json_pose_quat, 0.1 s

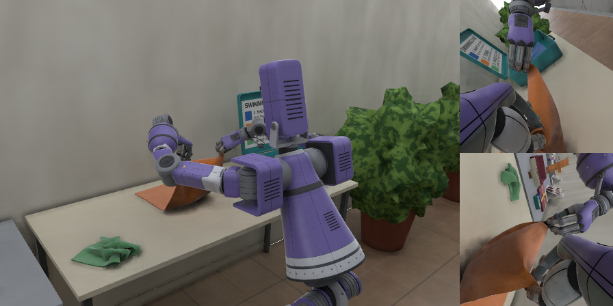R 603 -107 280, 71 0 -71, 6 100 6, 0, tips 18 44 122, 23 57 126, 3 56 125, -12 51 121. L 605 110 280, 8 0 -100, -9 100 -1, 1, tips 16 -44 122, 21 -60 125, 4 -59 125, -13 -54 122. Base. Camera -824 1018 922, 73 -60 -33, -63 -78 3
{"right": {"position": [0.603, -0.107, 0.280], "rotation": [0.383, 0.040, 0.923, 0.015], "gripper": 0.000, "thumb": [0.018, 0.044, 0.122], "index": [0.023, 0.057, 0.126], "middle": [0.003, 0.056, 0.125], "ring": [-0.012, 0.051, 0.121]}, "left": {"position": [0.605, 0.110, 0.280], "rotation": [0.040, -0.043, 0.998, -0.002], "gripper": 0.001, "thumb": [0.016, -0.044, 0.122], "index": [0.021, -0.060, 0.125], "middle": [0.004, -0.059, 0.125], "ring": [-0.013, -0.054, 0.122]}, "base": [0.000, 0.000, 0.000]}

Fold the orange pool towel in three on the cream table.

{"right": {"position": [0.588, -0.108, 0.262], "rotation": [0.382, 0.039, 0.923, 0.015], "thumb": [0.019, 0.069, 0.109], "index": [0.020, 0.038, 0.117], "middle": [0.004, 0.046, 0.120]}, "left": {"position": [0.591, 0.110, 0.263], "rotation": [0.031, -0.044, 0.999, -0.004], "gripper": 0.000, "thumb": [0.019, -0.067, 0.110], "index": [0.020, -0.042, 0.118], "middle": [0.004, -0.051, 0.121]}}
